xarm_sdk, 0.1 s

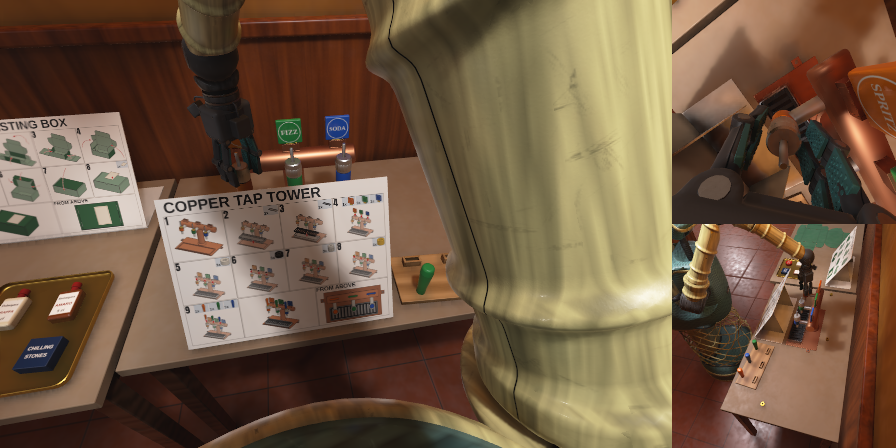R 724 -66 946, 0 0 -100, 46 -89 0, 50. Base. Camera 126 -32 1321, 66 -29 -69, -40 -92 0
arm.set_servo_cartesian([724.0, -66.4, 946.1, 179.9, -0.2, 27.4])
arm.set_gripper_position(381)
base.move(0.0, 0.0, 0.0)

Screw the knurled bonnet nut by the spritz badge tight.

arm.set_servo_cartesian([724.0, -67.5, 945.4, 179.9, -0.2, 52.0])
